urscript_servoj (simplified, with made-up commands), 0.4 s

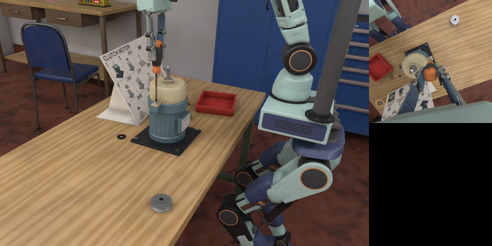R joints -15 20 27 82 -7 81 -130, 422 291 343, -4 2 -100, 15 99 2, 30. Torso joints 265. Base. Camera -41 1136 606, 35 -82 -46, -91 -41 4
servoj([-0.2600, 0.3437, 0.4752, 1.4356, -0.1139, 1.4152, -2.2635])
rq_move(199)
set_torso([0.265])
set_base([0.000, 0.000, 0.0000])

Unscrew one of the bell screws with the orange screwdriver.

servoj([-0.2794, 0.3292, 0.4448, 1.4303, -0.0974, 1.4215, -2.0749])
rq_move(255)
set_base([0.000, 0.000, 0.0001])
